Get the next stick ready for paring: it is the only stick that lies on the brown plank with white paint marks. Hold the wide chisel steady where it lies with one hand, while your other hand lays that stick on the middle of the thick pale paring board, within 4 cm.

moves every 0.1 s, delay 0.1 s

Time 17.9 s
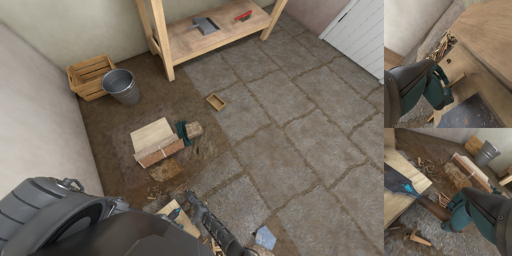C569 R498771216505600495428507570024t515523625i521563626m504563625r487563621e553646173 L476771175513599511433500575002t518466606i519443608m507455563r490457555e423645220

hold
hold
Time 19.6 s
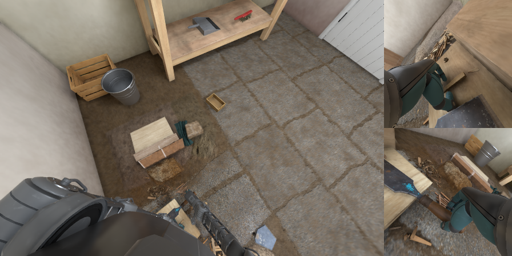C569 R498771216505600495429507570024t516524625i521563626m504563625r487563621e553646173 L476774175513599511434500575019t517477606i517429607m507457573r490460564e430646219

L500475500t500493498i501507498r500500497
L499469501t500500501i500499501m500500502r500500502
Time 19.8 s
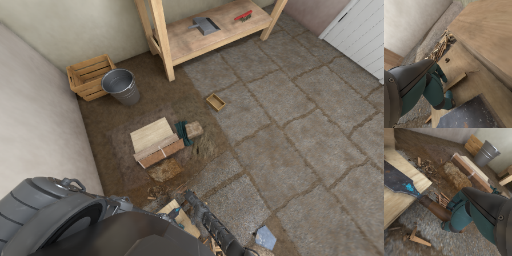C569 R498771216505600495429507570024t515524625i521563626m504563625r488563621e553646173 L476772175512599511434500575015t517474606i517433607m507457573r490460565e424646220

Rt499510498i500493498m501497499 L500466502501499500500t500502501i500499501r500500503e457489498
Rt500503500i500498500m500499500r500499500 L500467502i499496502r500500503e462488493
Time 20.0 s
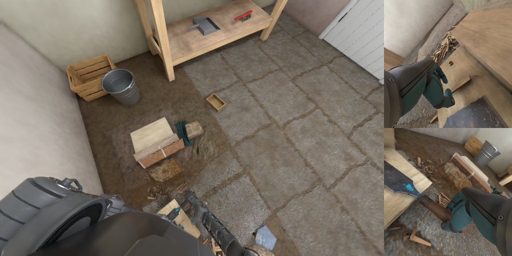C569 R498771216505600495429507570024t515524625i520563626m504563625r488563622e553646173 L476765175512599511434500575008t517470605i518437606m507457571r490460563e415644222

Rt500499500i500501500m500501500r500501500 L500469501e469488494
Rt500497500i500503500m500503500r500503500 L501473501e476490496
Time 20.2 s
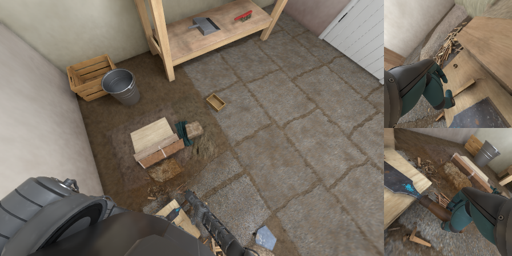C569 R498771216505600495429507570024t515524625i520563626m504563625r488564622e554646173 L476759175512599511433500574011t517472606i518435607m507457574r490460565e407642220

Rt500495500i500505500m500505500r500506500 L501477501e482491497
Rt500486499i500519499m500517500r500512500 L500483500e487493497
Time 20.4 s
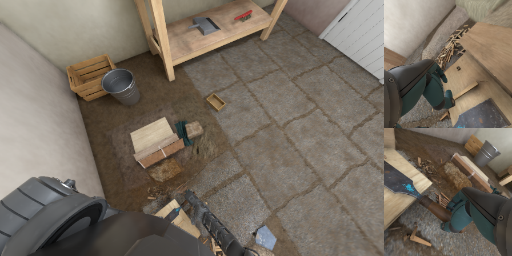C569 R498771216505600495429507570028t515522625i520565626m504564625r488565622e554646173 L476751175512599511433500574013t517472606i517433608m507457574r490460566e401640220

R500499500t500491499i500515499m500515500r500512500 L500487501e490495498
R500497500t500496499i500509499r500511500 L501491500e494497498
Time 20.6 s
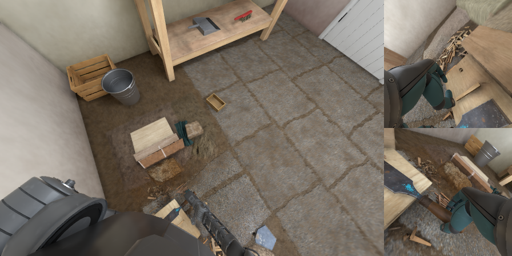C569 R498771216505600495428507570039t515517625i520571626m504570626r488570622e553646173 L476748175512599511433500574013t517472606i517433608m507457574r490460566e398638219

R500493500t500501500m500503500 L500494500e496498499
R500482501 Le498499499
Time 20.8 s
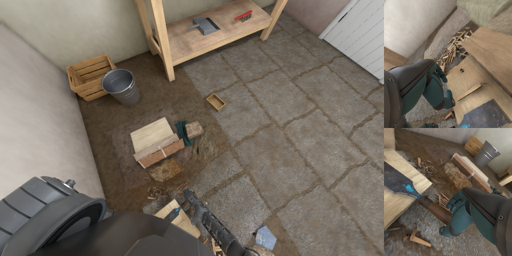C569 R498770216505600495428507570054t515512624i520581625m504580625r488578622e554646173 L476745175512599512433500574013t517472606i517433608m507457574r490460566e397637219

R500471502i501500500e534494500
R499461502e540491501
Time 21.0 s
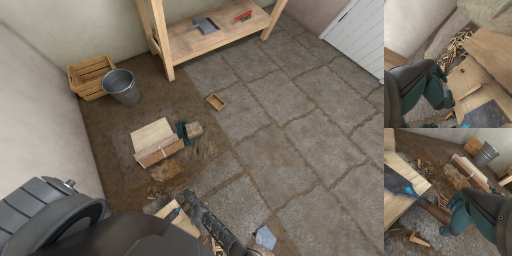C569 R497767216505600495429507570053t515513624i520580625m504581625r488581622e558646173 L476745175512599512433500574013t517472606i517433608m507457574r490460566e396637219

R499457501
R498463500
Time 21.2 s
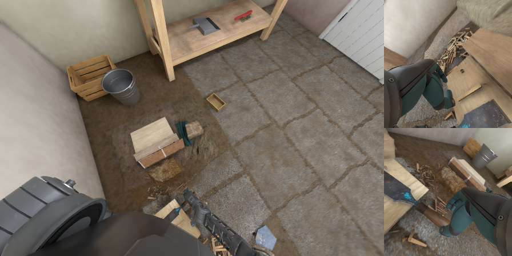C569 R497759217505600495429507570053t515513624i521580625m504581625r488581622e567644173 L476745175512599512433500574013t517472606i517433608m507457574r490460566e396637219

R498473500
R498486501 L499500499
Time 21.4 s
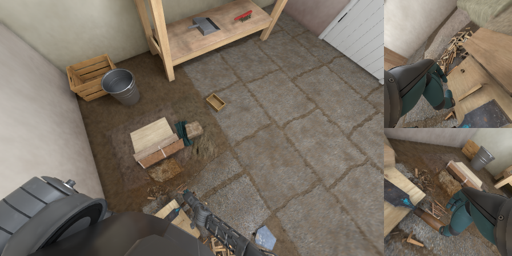C569 R497751217505600495429507570053t515513624i521581625m504581625r488581622e573642172 L476745175513599512433500574013t517472606i517433608m507457574r490460566e396637219

hold
R500500500
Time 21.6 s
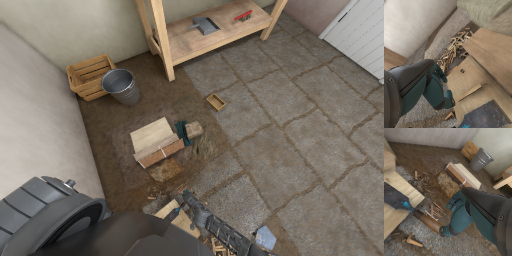C569 R497747217505600495429507570053t515513624i521581625m504581625r488581622e575641172 L476745175512599512433500574013t517472606i517433608m507457574r490460566e396637219

R500500500
hold
hold
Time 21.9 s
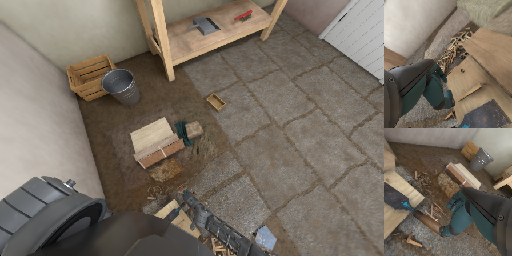C569 R497747217505600495429507570053t515513624i521581625m504581625r488581622e575641172 L476745175512599512433500574013t517472606i517433608m507457574r490460566e396637219

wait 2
R500501500
hold
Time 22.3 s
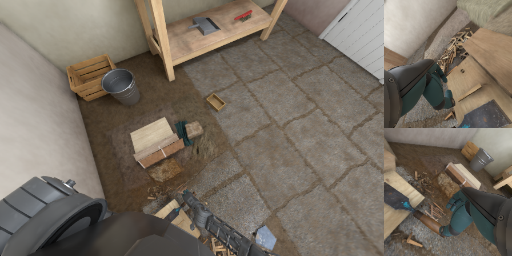C569 R497747217505600495429507570053t515513624i521581625m504581625r488581622e575641172 L476745175512599512433500574013t517472606i517433608m507457574r490460566e396637219

hold
hold
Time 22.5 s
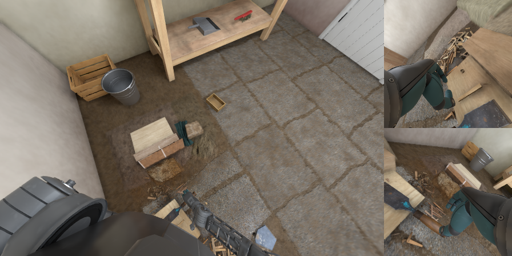C569 R497747217505600495429507570053t515513624i521581625m504581625r488581622e575641172 L476745175512599512433500574013t517472606i517433608m507457574r490460566e396637219

hold
hold
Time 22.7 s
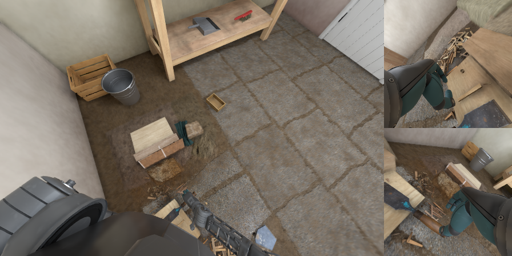C569 R497747217505600495429507570053t515513624i521581625m504581625r488581622e575641172 L476745175512599512433500574013t517472606i517433608m507457574r490460566e396637219

hold
hold
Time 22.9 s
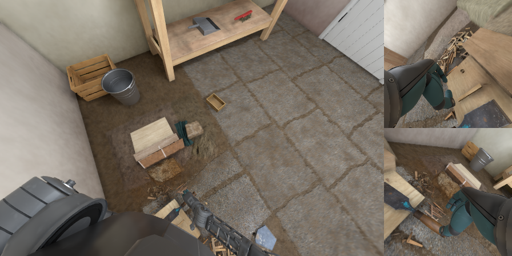C569 R497747217505600495429507570053t515513624i521581625m504581625r488581622e575641172 L476745175512599512433500574013t517472606i517433608m507457574r490460566e396637219

hold
hold
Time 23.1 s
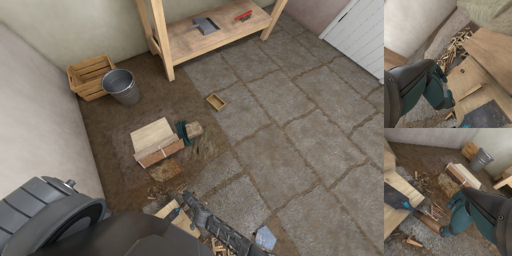C569 R497747217505600495429507570053t515513624i521581625m504581625r488581622e575641172 L476745175512599512433500574013t517472606i517433608m507457574r490460566e396637219

done
